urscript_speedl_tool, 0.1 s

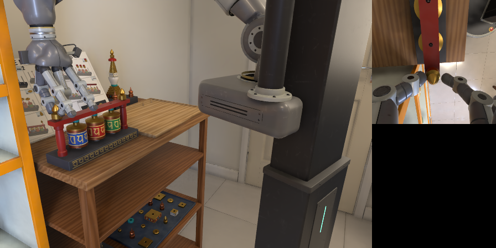R -348 221 731, 4 100 -3, 81 -5 -58, 27, tips 0 -26 176, 30 123 158, 0 24 178, -30 121 160. Base. Camera 396, 1 34 94, 100 -2 0

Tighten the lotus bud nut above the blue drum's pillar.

speedl(in_tool([0.000, 0.000, 0.000, 0.00, 0.00, 0.00]), a=5)
rq_move(211)
set_thumb([0.000, 0.000, 0.000])
set_index([0.000, 0.000, 0.000])
set_middle([0.000, 0.000, 0.000])
set_ring([0.000, 0.000, 0.000])
set_base([0.000, 0.000, 0.00])
